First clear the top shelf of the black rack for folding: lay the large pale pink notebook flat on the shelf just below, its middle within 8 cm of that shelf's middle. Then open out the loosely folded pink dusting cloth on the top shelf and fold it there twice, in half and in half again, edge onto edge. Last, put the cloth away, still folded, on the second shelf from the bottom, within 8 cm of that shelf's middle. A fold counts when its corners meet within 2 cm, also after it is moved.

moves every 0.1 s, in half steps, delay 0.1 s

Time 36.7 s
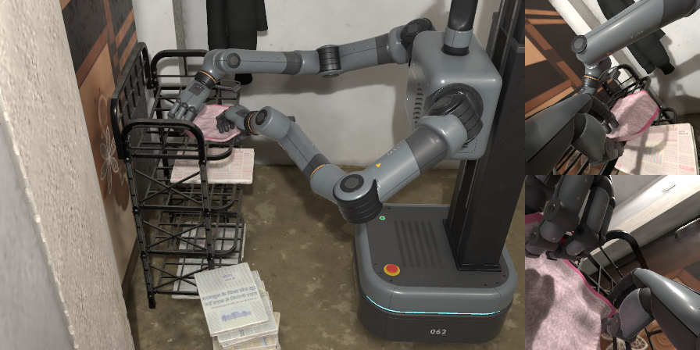C536 R438732624456589485469470410026t517525623i525567625m506568624r486567621e548707679 L476732618470588536556547432024t517473623i525433624m506433625r486433621e548704506

R504476501498502500500t500494500i501507500m500507500r499507500 L512488490500498500500
R509468506496504501500t500494500i501508500m500507500r499508500 L516484489502496502500
R520466516491510503500 L520484487503490505500i500499500
R532466526487514504500r500503500 L524486490505484505500
R546472538481520507500i500501500 L527492495507480507500
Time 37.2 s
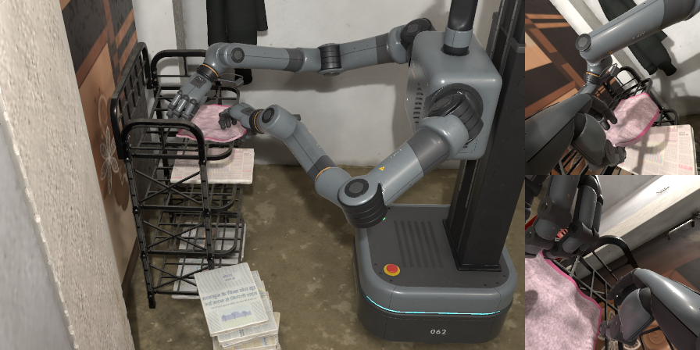C536 R440726625455588484466467412039t517519623i526575625m506575624r485575621e550707683 L479728615467587536558549435041t517482623i526424625m506424625r485424621e551705503

R555476548476524508500 L527496496509476510500
R562484551474524508500 L525500498509474510500e532560516
R566490552474524508500 L522502500509476510500
R572500553474526508500 L518504503507480509500
R576506555474526508500 L513508506505482509500
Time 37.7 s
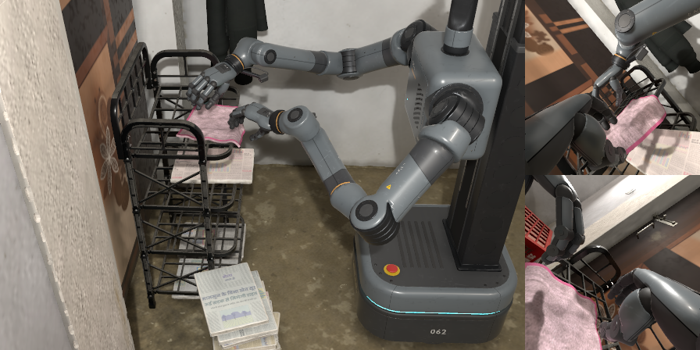C536 R454720637446581477452447430041t517518623i526576625m506576624r485576621e570719698 L485727614453582534566558452041t517482623i526424625m506424625r485424621e559721506

R579512558474526508500 L507510507505484509500
R579518558474526508500 L507512507505486507500
R578524556476524508500 L507512507505486507500
R574528553477524506500 L505512507503488507500
R565538546479520505500 L503510507501492504500
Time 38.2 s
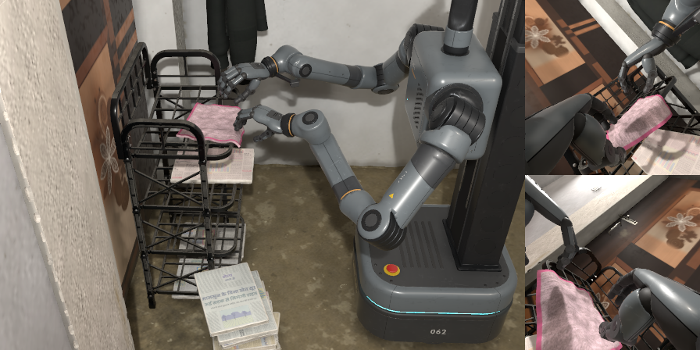C536 R475722653434570473443430457041t517518623i526576625m506576624r485576621e600734700 L487729615443576529568565465041t517482623i526424625m506424625r485424621e565731512

R553546535483518505500 L503508505502494502500
R538550525489514504500 L502506502502496502500
R528548515491508503500 L500506500
R517538509496504501500 L500504500
R509524506498504500500
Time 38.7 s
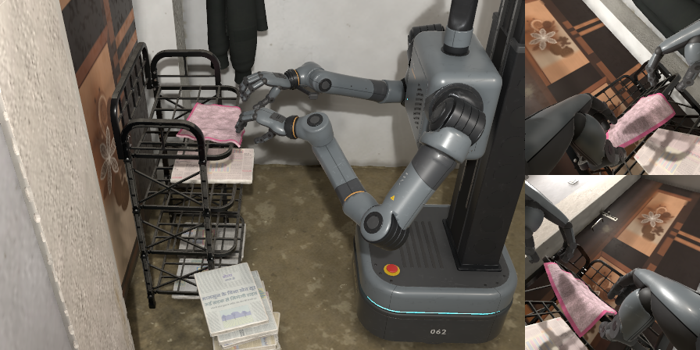C536 R488732661427563473441423477041t517518623i526576625m506576624r485576621e622741692 L488731616439574527568567470041t517482623i526424625m506424625r485424621e567734515

R504510503498502500500
R502504500
hold
hold
hold
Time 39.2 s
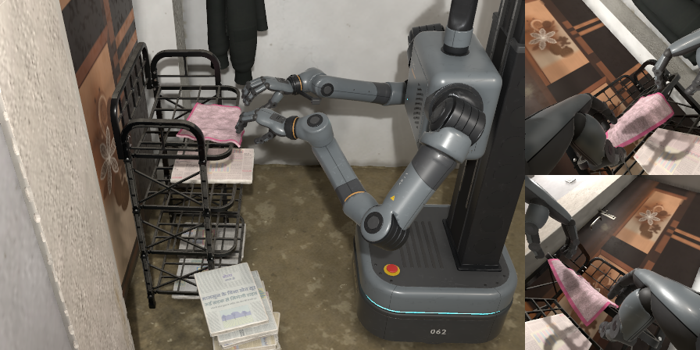C536 R489736662427563473441422479041t517518623i526576625m506576624r485576621e624741691 L488731616439574527568567470041t517482623i526424625m506424625r485424621e567734515

Rt500499500i500501500m500501500r500501500 L500500500t500499500m500501499r500501500
R498502500t500493500i501506500m500507500r499506500 Lt500497500i500501500r500502500
R496502497t500488500i501512500m500512500r499512500 L498502498t500493500i500503500m500502500
R493504493500500502500t500484500i501516500m500516500r499516500 L494504497t500498500i500501500m500500501
R490508490499500504500t500484500i501515500m500515500r499515500 L491506494t500494499i500504500m500502500
R486510489499500506500 L489506494t500503500i500500501m500501500
R484510487497500506500 L489508492i500499500
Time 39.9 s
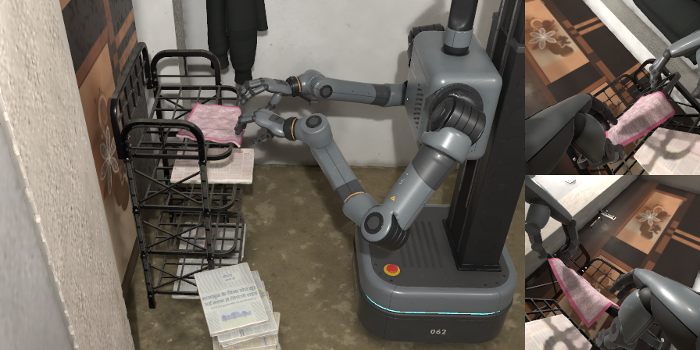C536 R487737661426562473442421479074t517502623i528593625m506593624r483593621e623742690 L487732615439574527568567470034t517477623i526427625m506426625r485426621e567734515

R484510487497500506500 L489508492i500499500m500499500
R484512487499500506500 L489508492
R484510487499500506500 L487506492
R484510487497500506500 L487506492
R484512487497500504500 L489506492
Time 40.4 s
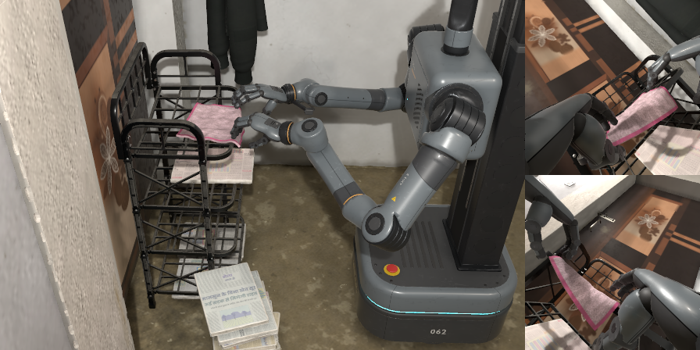C536 R483739657423557472446418480084t517496623i528596625m506597624r483597621e620744688 L484734613439574527568567470037t517480623i526426625m506426625r485426621e568734514

R482510487499500504500 L489508494
R482508487499500504500 L486506498
R480506486499500504500 L482504499e487492502
R478504488 L479502505
R475502490500500502500 L476502508
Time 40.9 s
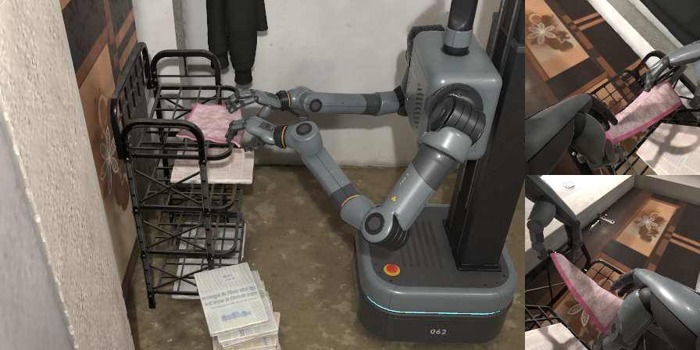C536 R478742654421554471449416482084t517496623i528597625m506597624r483597621e615745686 L480736612439574527568567470038t517480623i526426625m506426625r485426621e567733514

R477502492 L478498510
R479500492 L480498509
R485498493 L485498508
R490498496 L489498504
R496500499
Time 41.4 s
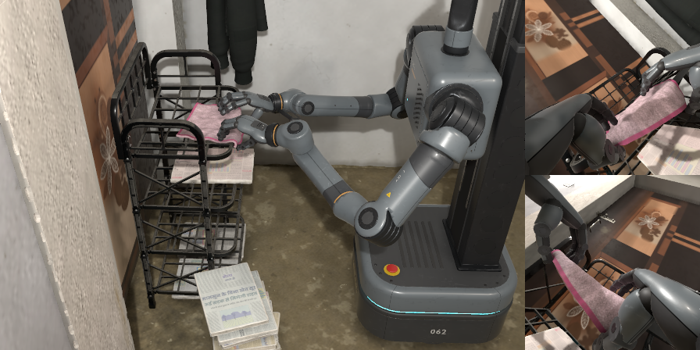C536 R472742651420553471450415482084t517496623i528597625m506597624r483597621e609746684 L474736614439574527568567470038t517480623i526426625m506426625r485426621e563732517

R498500500
L500500500
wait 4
R502498500
hold
hold
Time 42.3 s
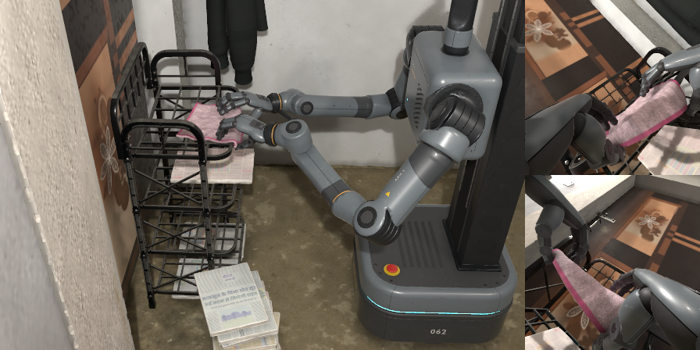C536 R472742651420553471450415482084t517496623i528597625m506597624r483597621e609746683 L474736615439574528568567470038t517480623i526426625m506426625r485426621e563732518

hold
R510496502t500507500i500496500m500495500r500496500 L502500498t500506500i501494500m500495500r499494500
R520490503 L505500497m500494500
R522486502t500507500i500496500m500495500r500495500 L509500495500500502500
R520484501t500506500i500496500m500495500r500495500 L513500496501500504500
R520484501t500507500i500496500m500495500r500495500 L517502495503500507500i500499500
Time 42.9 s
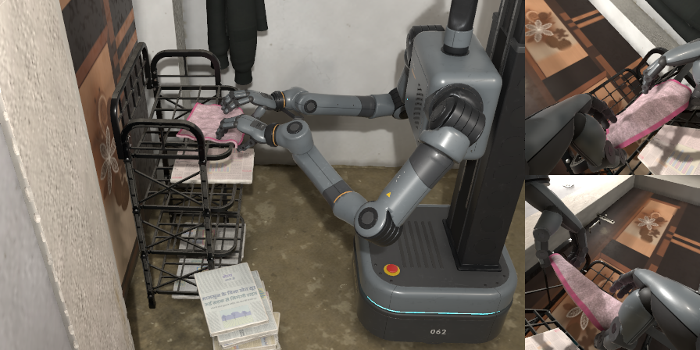C536 R475740652420553471450415482073t517503623i528593625m506592624r483593621e612746683 L474736614439574527567567470048t517486623i526421625m506420625r484420621e564732517

R520484501t500506500i500496500m500495500r500495500 L517502493503500507500
R520482501t500505500i500496500m500495500r500495500 L514504492505500509500
R520484501t500505500i500496500m500495500r500495500 L509506495506500511500
R520484501t500504500i500495500m500495500r500495500 L504508499508500514500
R520482501t500504500i500495500m500495500r500495500e518504491 L500508502506500513500
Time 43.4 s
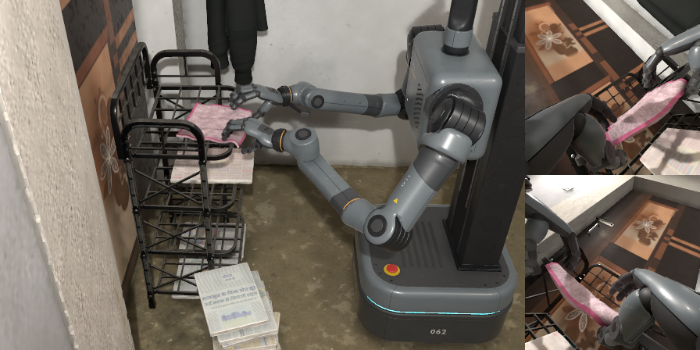C536 R480736652420553471450415482057t517511623i527586625m506584624r484585621e617746683 L478736612433568530562573472050t517486623i527420625m506420625r484420621e570737516

R520482501t500504500i500495500m500495500r500495500 L493506503505502509500
R520482501t500504500i500495500m500495500r500495500 L491504505
R520484501i500495500m500495500r500495500 L487502506502500502500
R518486501t500503500i500495500m500495500r500495500 L486498508
R512494502t500503500i500495500m500495500r500495500 L487498506
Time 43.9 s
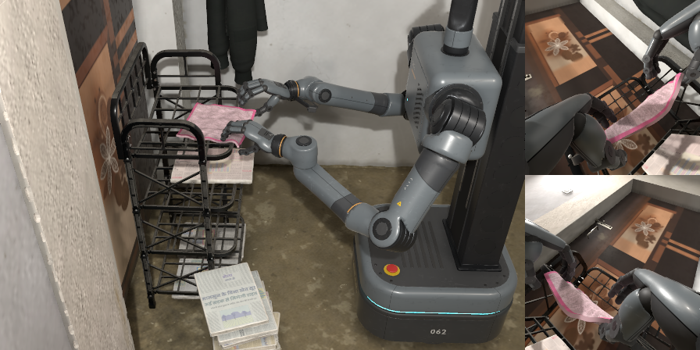C536 R486731653420553471450415482044t517517623i526579625m506577624r485577621e621747682 L476737613428562533556579475050t517486623i527420625m506420625r484420621e573739519

R506500501t500503500i499495500m500495500r500495500 L489500504
R504504501t500503500i499495500m500495500r500495500 L491500503
R504506501t500503500i499495500m500495500r500495500 L495500503e492494499
R504506501t500503500i499494500m500495500r500495500
R504506501t500504500i499494500m500495500r500495500 L500500500
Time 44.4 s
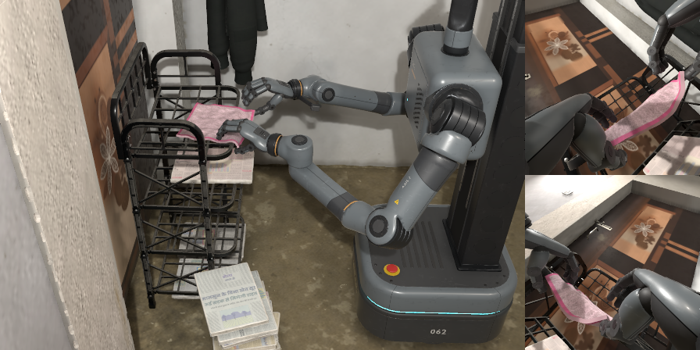C536 R488731653420553471450415482032t517521623i526571625m506569624r485569621e623746682 L473737615428562533556579475050t517486623i527420625m506420625r484420621e571739520

R504506501t500504500i499494500m500495500r500495500
R502506502t500504500i499494500m500495500r500495500
R502506502t500504500i499494500m500495500r500495500
R504506501t500504500i499494500m500495500r500495500
R504504501t500504500i499494499m500495500r500494500
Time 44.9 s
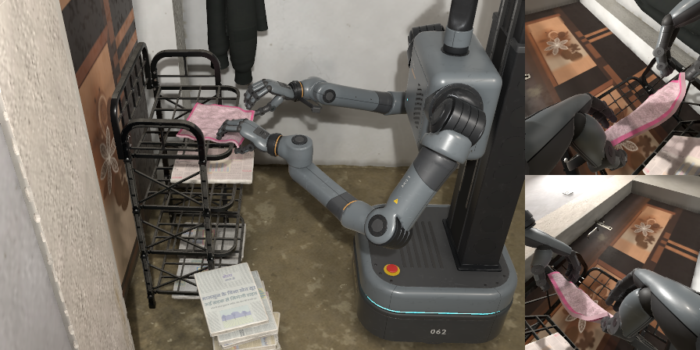C536 R489732654420553471450415482018t517526623i525561625m506561625r486562621e625745683 L473737615428562533556579475050t517486623i527420625m506420625r484420621e571739520

R504504501t500504500i499494499m500495500r500494500
R504506501t500504500i499494500m500495500r501494500
Rt500505500m500495500r501494500
R502502502t500505500i500495500m500495500r501494500
Rt500505500i500495499m500495500r500495499
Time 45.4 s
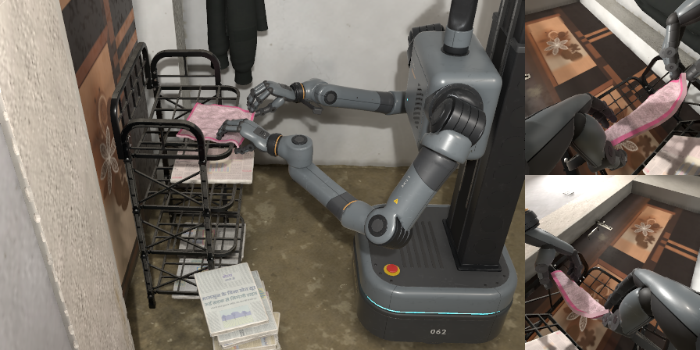C536 R490734654420553471450415482004t517532623i524553625m506553625r487553621e626745684 L473737615428562532556579475050t517486623i527420625m506420625r484420621e571739520

Rt500505500m500495500
Rt500506500
Rt500507500r500499500
Rt500509497i500494498m500498498
Rt502523491i499485494m500494496
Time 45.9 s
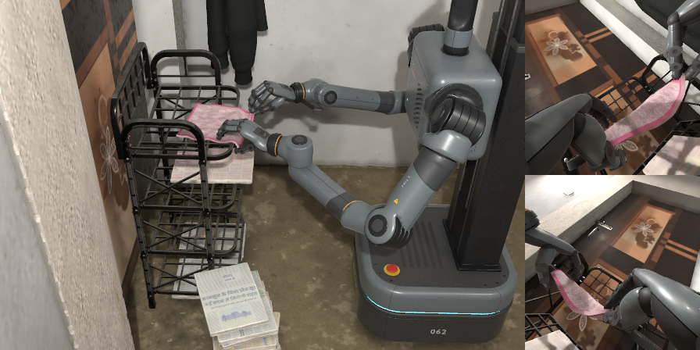C536 R490734654420553471450415482000t517536625i524552625m506547625r487548621e626745684 L473737615428562532556579475050t517486623i527420625m506420625r484420621e571739520

Rt504535483i498477490m500491495
Rt506538480i498476488m500491495
hold
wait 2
L500494498t500495500i500505500m500505500r500505500
L503490496
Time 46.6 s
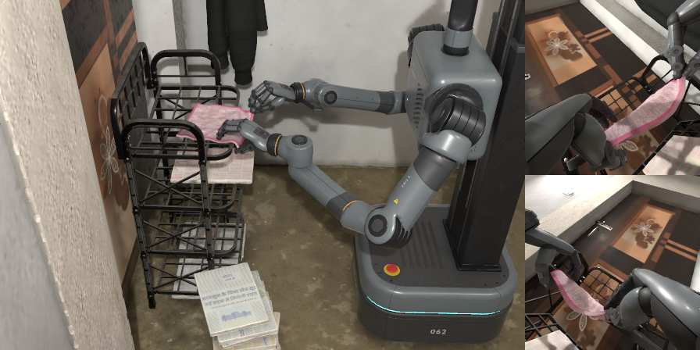C536 R490734654420553471450415482000t515540623i524550625m506544623r487547621e626745684 L473737615428562532556579475050t517486623i527420625m506420625r484420621e571739520

L505484497t500495500i500505500m500505500r500505500
L507480497t500496500i500505500m500505500r500505500
L508478499t500497500i500505500m500505500r500505500
L508480499t500497500i500505500m500505500r500505500
L506488499t500496500i499505500m500505500r500505500
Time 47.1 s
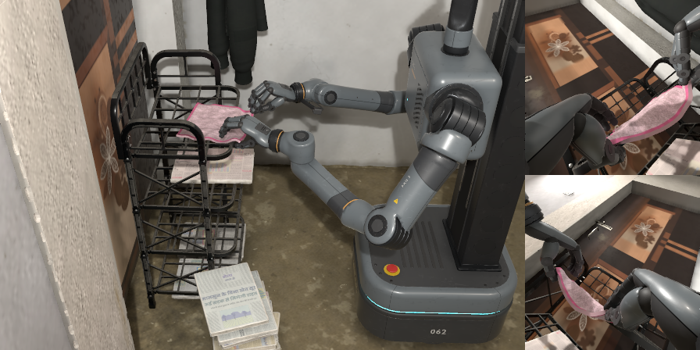C536 R490734654420553471450415482000t515540623i524550625m506544623r487547621e626745684 L475733614428562533556579475035t517480623i526428625m506428625r485428621e570738519

L504494499t500496500i499505500m500505500r500505500
L502500498t500496500i499505500m500505500r500505500
L502504498t500496500i499506500m500505500r500505500
L505506497t500496500i499506500m500505500r500505500
Lt500496500i499506500m500505500r500506500
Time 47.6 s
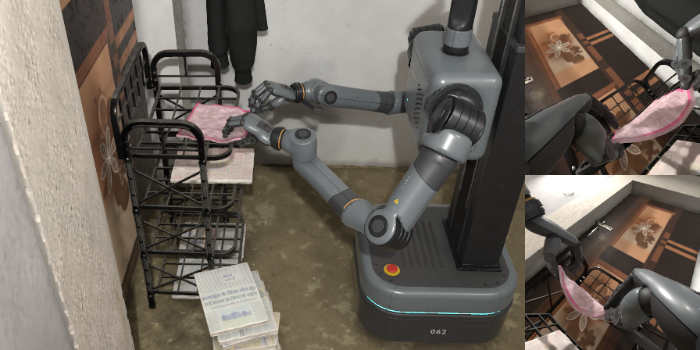C536 R490734654420553471450415482000t515540623i524550625m506544623r487547621e626745684 L476732614428562532556579475022t517475623i525436625m506435625r486436621e570738518

L504504499t500496500i499506500m500505500r500506500
L504506499t500496500i499506500m500505500r501506500
L504506499t500495500i499506500m500505500r501506500
L502504498t500495500i499507500m500505500r501506500
Lt500495500i499507499m500506500r501506500
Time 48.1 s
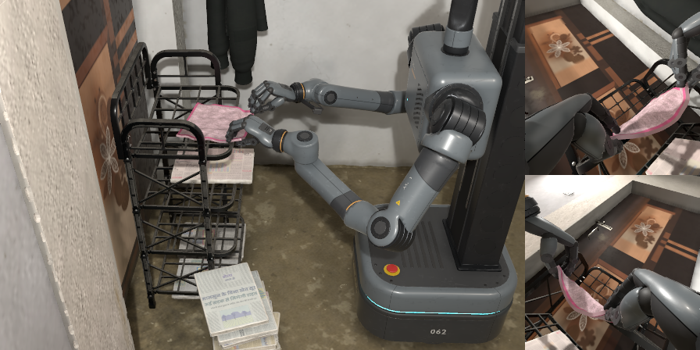C536 R490734654420553471450415482000t515540623i524550625m506544623r487547621e626745684 L477733613428562533556579475008t517469624i524445625m506443625r487445621e572738518

Lt500495500m500506500r501506499
Lt500494500m500506500
Lt500493500m500506499
Lt501489497i499507497m500506497r500501500
Lt503474490i499516493m500510494
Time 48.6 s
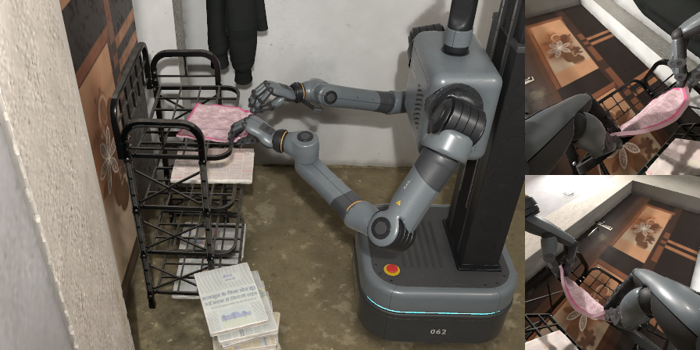C536 R490734654420553471450415482000t515540623i524550625m506544623r487547621e626745684 L477733613428561533556579475001t517466625i524448625m506448627r487452621e572738517

Lt505462481i498524488m500515492
Lt505460479i498526487m500516492
Lm500515492
hold
Rt505529485i499482491m500497497r500504501
R498502500500500502500t502504498i500504500m500517504r499516503
R498502500497500504500t501476501i503529502m500536503r497533502
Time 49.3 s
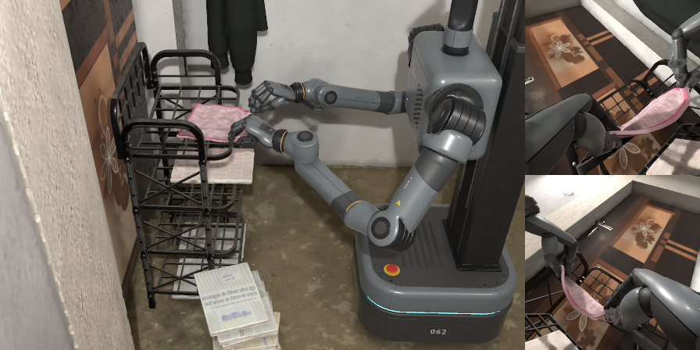C536 R490734654420553471450415482000t515540623i524550625m506545623r487548621e626745684 L477733613428561533556579475000t516463624i524448625m506448626r487453621e572738517

R498504498497502506500t500465502i503533501m500543503r497533500
R498506498497502508500t502463500i503528499m500528499r498521498
R498508498499502508500t501481499i502517498m500513498r499510498
R496508499499500508500i501508498m500503498r499506499
R494508501497500508500i500503499
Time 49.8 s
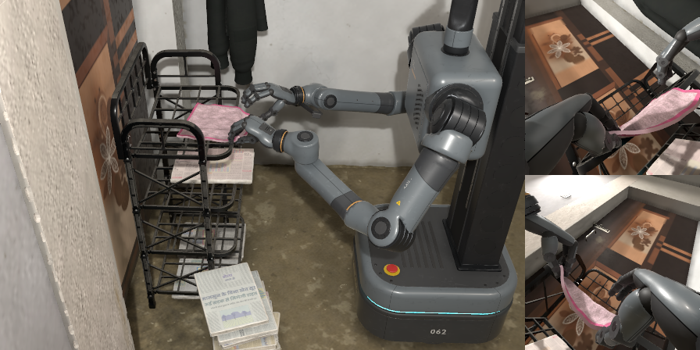C536 R489735654417548471455412484065t517505624i527586625m506588625r484585622e626744685 L477733613428561533556579475000t516463624i524448625m506448626r487453621e572738517

R492510501497500508500
R490512498497502508500
R490510498499502508500
R490512498499502508500
R492512501499500508500
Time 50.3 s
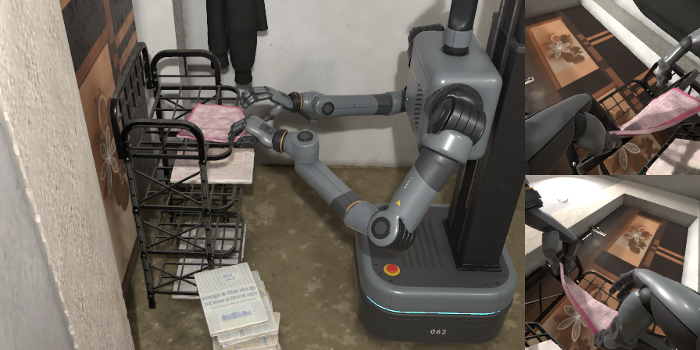C536 R487737653414541471461409487068t517504624i527589624m506589624r484589621e624743687 L477733613428561533556579475000t516463624i524448625m506448626r487453621e572738517

R492510501497500506500
R490510500497502506500
R490510500497502508500
R492512501499500508500
R492510499499500506500
